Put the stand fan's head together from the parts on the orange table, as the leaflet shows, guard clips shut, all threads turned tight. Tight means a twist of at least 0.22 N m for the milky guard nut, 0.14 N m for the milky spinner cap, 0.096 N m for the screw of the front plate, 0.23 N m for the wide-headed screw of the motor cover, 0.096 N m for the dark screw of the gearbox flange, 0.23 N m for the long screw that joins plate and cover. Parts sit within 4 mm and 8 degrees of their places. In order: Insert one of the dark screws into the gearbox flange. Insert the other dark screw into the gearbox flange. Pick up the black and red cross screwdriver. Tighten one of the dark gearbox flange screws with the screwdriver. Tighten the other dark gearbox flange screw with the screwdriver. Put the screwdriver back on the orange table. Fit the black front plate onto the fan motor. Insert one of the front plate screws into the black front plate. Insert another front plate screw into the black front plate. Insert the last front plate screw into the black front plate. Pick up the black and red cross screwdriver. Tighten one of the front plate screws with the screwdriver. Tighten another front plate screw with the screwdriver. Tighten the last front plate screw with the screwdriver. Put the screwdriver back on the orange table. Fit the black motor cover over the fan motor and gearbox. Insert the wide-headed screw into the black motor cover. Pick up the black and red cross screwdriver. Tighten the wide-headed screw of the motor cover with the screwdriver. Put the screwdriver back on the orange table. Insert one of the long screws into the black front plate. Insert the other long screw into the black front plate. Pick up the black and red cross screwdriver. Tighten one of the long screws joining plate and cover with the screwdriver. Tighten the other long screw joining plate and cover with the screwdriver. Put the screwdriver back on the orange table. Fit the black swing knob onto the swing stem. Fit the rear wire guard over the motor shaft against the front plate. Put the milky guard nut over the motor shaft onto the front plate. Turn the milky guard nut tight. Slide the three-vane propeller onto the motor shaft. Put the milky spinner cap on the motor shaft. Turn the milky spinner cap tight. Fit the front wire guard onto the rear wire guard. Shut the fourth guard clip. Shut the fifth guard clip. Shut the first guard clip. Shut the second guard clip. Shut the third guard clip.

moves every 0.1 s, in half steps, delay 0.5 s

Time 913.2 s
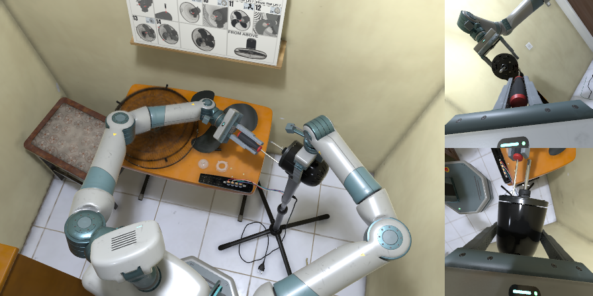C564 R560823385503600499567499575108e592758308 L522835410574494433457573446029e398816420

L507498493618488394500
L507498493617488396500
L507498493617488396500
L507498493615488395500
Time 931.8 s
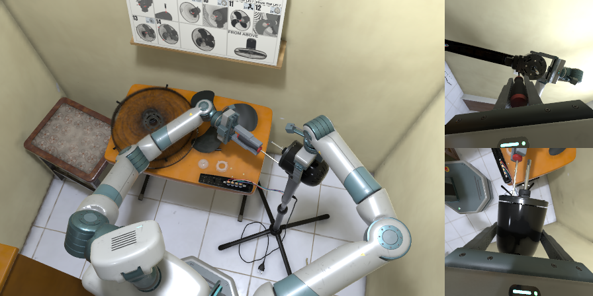C564 R560823385503600499566499575108e592758308 L522835410574494433521407532029e403846404

L467500527432506559500
L477502526406508583500
L490502520393510596500
L501504513388510600500
L507504511387510602500
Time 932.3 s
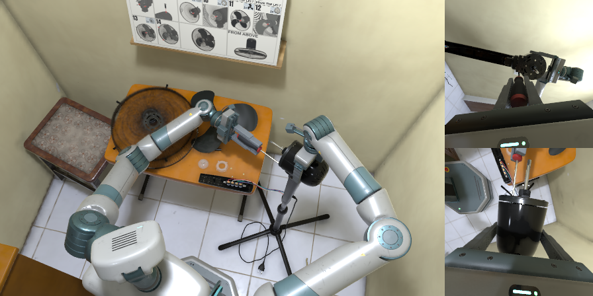C564 R560823385503600499567499574108e592758308 L521835410574494433523409534029e402845405

L509504513387510602500
L510502511387510602500e507456526
L510502511386510603500e510456525
L510502511386508603500e510456525
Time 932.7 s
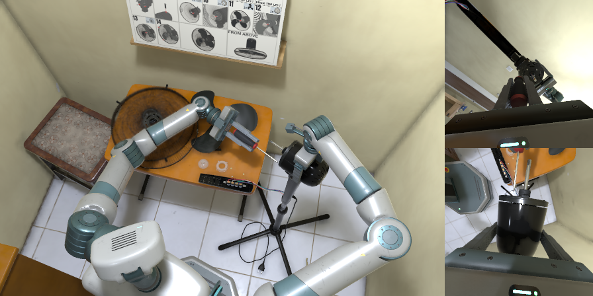C564 R560823385503600499567499574108e592758308 L518835414574493433559459569029e399839409

L510502511386508603500e512456522
L508502510387508602500e515456521
L508502510387510602500
L507500511387510602500
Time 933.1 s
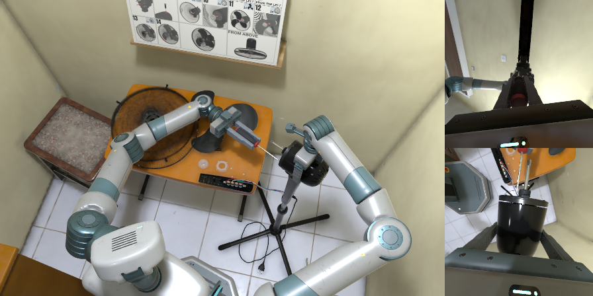C564 R560823385503600499567499574108e592758308 L520836416574493433564539566029e400833413

L510498511387510602500
L510498511386510603500
L509498508386510603500
L508498510386510603500
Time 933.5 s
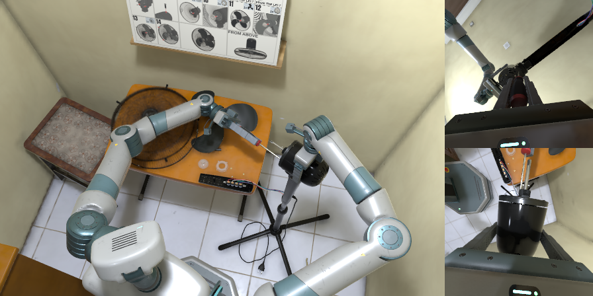C564 R560823385503600499567499574108e592758308 L521837418574494433526594520029e401826416

L509496508387510602500e529458511
L508496510387510602500
L508494510387510602500
L508494510386510603500
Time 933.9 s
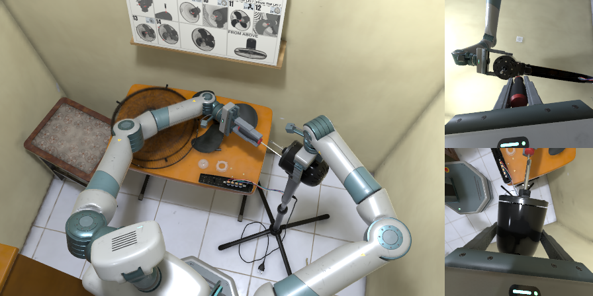C564 R560823385503600499567499574108e592758308 L523837420574494433472587460029e404820418

L508494510386510603500
L509492508386510603500
L507492507387510602500
L506492509387510602500e539468501
